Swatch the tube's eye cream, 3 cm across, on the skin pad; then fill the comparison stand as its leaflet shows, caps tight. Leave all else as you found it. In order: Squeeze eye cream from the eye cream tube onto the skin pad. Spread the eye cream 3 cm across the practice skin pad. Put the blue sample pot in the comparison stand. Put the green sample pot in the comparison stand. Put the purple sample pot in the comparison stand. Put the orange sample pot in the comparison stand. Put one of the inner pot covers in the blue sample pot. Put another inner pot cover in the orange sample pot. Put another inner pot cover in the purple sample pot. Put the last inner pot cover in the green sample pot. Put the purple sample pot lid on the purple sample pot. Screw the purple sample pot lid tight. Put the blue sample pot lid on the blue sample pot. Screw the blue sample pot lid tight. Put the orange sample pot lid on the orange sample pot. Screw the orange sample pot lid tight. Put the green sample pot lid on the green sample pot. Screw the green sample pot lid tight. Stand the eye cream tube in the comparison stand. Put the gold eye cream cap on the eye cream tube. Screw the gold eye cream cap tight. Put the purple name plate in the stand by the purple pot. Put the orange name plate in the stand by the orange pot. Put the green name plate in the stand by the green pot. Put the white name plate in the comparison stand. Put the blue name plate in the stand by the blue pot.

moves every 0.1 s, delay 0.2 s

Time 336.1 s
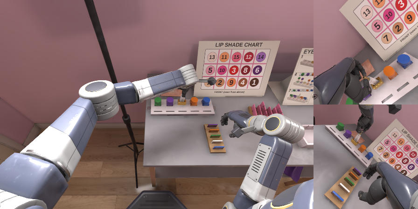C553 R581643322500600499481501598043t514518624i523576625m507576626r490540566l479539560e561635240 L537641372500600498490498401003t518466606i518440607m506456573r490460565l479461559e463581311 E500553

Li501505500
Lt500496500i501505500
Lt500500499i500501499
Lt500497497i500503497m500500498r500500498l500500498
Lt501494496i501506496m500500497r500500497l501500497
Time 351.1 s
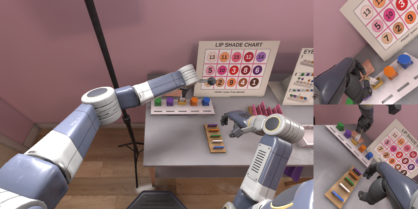C553 R581643322500600499481501598043t514518624i523576625m507576626r490540566l479539560e561635240 L537642372500600499490499400006t518468606i518438608m506457574r490460565l479461559e464586309 E500553

L499500499499500500500t500496499i500504498m500499499r500499499l500499499
Lt499495500i500505500m500499500r500499500l500499500
Li500504501r500500501
Li500504501m500500501
Lt500504500i500505500
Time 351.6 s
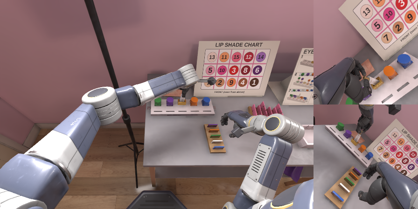C553 R581643322500600499481501598043t514518624i523576625m507576626r490540566l479539560e561635240 L537642372500600497490497400001t518465606i518441607m506456573r490459565l478461559e464586309 E500553

L499499499i501505500
Lt501499499i501503498
Lt501491496i501507495m500500498r500500497l501500498
Lt502485493i502511492m500500497
Lt502486493i503512492m500500497r500500497l501500497
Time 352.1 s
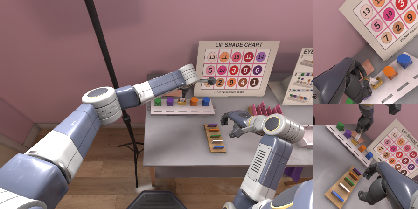C553 R581643322500600499481501598043t514518624i523576625m507576626r490540566l479539560e561635240 L537642372500600497490497400000t518466606i519446607m506457574r490460566l478460559e464586309 E500553

L499499499500503500500t502485493i503513492m500500497r500500497
L499500499500516500500i503514491m500500497r500500497l500500498
L499500499500531499500t501485492m500500497r500500497l500500498
L499500499500537499500m500500497r500500497l500500498
L500500500500538498500e486502501
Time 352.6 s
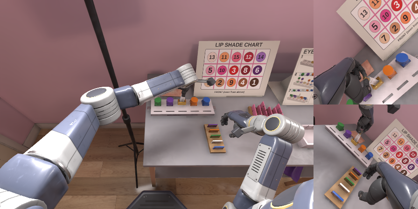C553 R581643322500600499481501598043t514518624i523576625m507576626r490540566l479539560e561635240 L537642372499600498473497404000t518464606i519445608m506456569r490460561l479460555e459587310 E500553

L500500500500538498500m500500497r500499497l500499498
L500500500500537499500
L500500500500536499500m500500497l500499498
L500500499500536499500m500499498r499499499
L500500499500525499500
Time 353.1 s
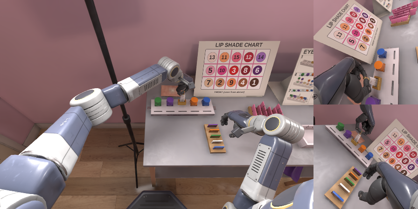C553 R581643322500600499481501598043t514518624i523576625m507576626r490540566l479539560e561635240 L538642373499600498417498444000t518464606i519445608m506456565r491459558l479459552e458588310 E500553

L500500499501511499500t501488493i503512492m500499499l500499499
Lt500495497i501506497
L498500499500499500500t500501500i500499500m500501501r501501500l500500501
L498500499500497501500t500502500i500498500m500501501l500501501
L498500499500496501500t500501500i500499500
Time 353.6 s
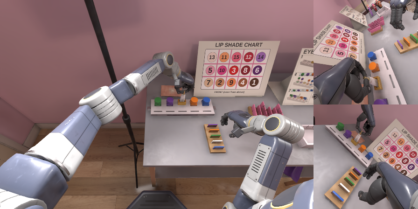C553 R581643322500600499481501598043t514518624i523576625m507576626r490540566l479539560e561635240 L538642373501600498404500472000t518464606i519445608m506455563r490458557l478458551e463586310 E500553

L498499499500485501500t500501500i500499500
L498499499500472501500t500504502i499496500
L498499498500466500500t500505502i499495500
L499499498501463500500t500503500i499495500m500500502r500500501l501500501e493506498
L499499498500462500500t500499499m500501506r499500504l500500503
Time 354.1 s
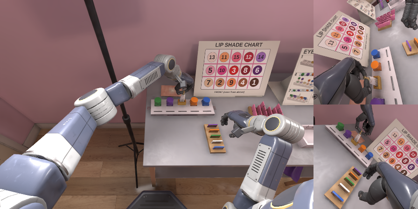C553 R581643322500600499481501598043t514518624i523576625m507576626r490540566l479539560e561635240 L537642373499600498417498444004t518468607i518442608m506456564r491459557l478459552e456589309 E500553

L499499497500462501500i500499500m500500506r500501504l500501503
L499499498500463501500m500500506r500500506
L500498498500463501500t499500500m500499505l500500502
L499499499500473501500m500500502l501500502
Lm500500502r499500502
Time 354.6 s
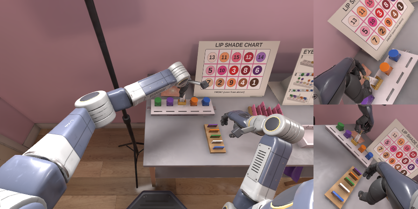C553 R581643322500600499481501598043t514518624i523576625m507576626r490540566l479539560e561635240 L537642372500600498474498404006t518468606i518438608m506457571r491460563l478460555e462589309 E500553

L499499498500498500500r499500502l500500502
Lm500500502l500500502
Lt500499500i500501500r500500501l500501502
Lt500498499i500502499m500499500l501501501
Lt500499500i500501500m500499500l501501501
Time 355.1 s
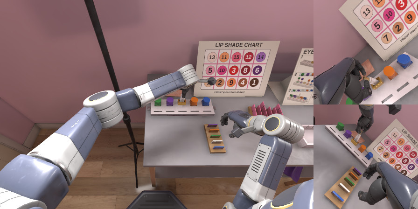C553 R581643322500600499481501598043t514518624i523576625m507576626r490540566l479539560e561635240 L537642372500600498490498400006t517468606i518438608m506457574r490460566l478460558e465589308 E500553

Lt500496500i500505500
Lm500500501
Li501505500
Lt500498500i501505500
Lt500502500i500501500
